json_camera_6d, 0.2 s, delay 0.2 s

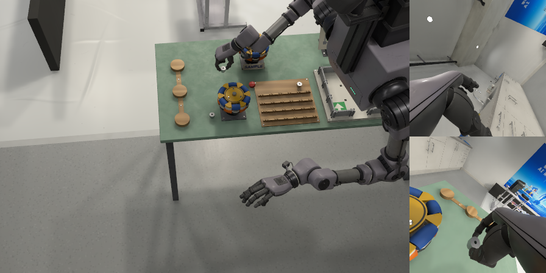R 86 -326 2084, -1 51 86, -100 6 -5, 9, tips 15 29 124, 22 62 125, 5 45 63, -12 43 55, -28 40 51. L 177 228 1567, -59 74 30, 68 27 68, 96, tips 15 12 123, 26 -105 124, 5 -106 125, -16 -106 122, -40 -102 103. Base. Camera 2556, 1 -51 -86
{"right": {"position": [0.086, -0.326, 2.084], "rotation": [0.078, 0.859, -0.506, -0.997, 0.060, -0.052], "gripper": 0.009, "thumb": [0.015, 0.029, 0.124], "index": [0.022, 0.062, 0.125], "middle": [0.005, 0.045, 0.063], "ring": [-0.012, 0.043, 0.055], "little": [-0.028, 0.040, 0.051]}, "left": {"position": [0.177, 0.228, 1.567], "rotation": [-0.426, -0.612, 0.666, 0.682, 0.267, 0.681], "gripper": 0.096, "thumb": [0.015, 0.012, 0.123], "index": [0.026, -0.105, 0.124], "middle": [0.005, -0.106, 0.125], "ring": [-0.016, -0.106, 0.122], "little": [-0.040, -0.102, 0.103]}, "base": [0.000, 0.000, 0.000]}

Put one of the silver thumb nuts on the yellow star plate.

{"right": {"position": [0.107, -0.287, 2.038], "rotation": [0.368, 0.800, -0.473, -0.930, 0.312, -0.196], "gripper": 0.000, "thumb": [0.017, 0.040, 0.121], "index": [0.021, 0.051, 0.122], "middle": [0.005, 0.045, 0.063], "ring": [-0.012, 0.043, 0.056], "little": [-0.027, 0.040, 0.051]}, "left": {"position": [0.177, 0.229, 1.567], "rotation": [-0.426, -0.612, 0.666, 0.682, 0.267, 0.681], "gripper": 0.096, "thumb": [0.015, 0.012, 0.123], "index": [0.026, -0.105, 0.124], "middle": [0.005, -0.106, 0.125], "ring": [-0.016, -0.106, 0.122], "little": [-0.040, -0.102, 0.103]}, "base": [0.000, 0.000, 0.000]}
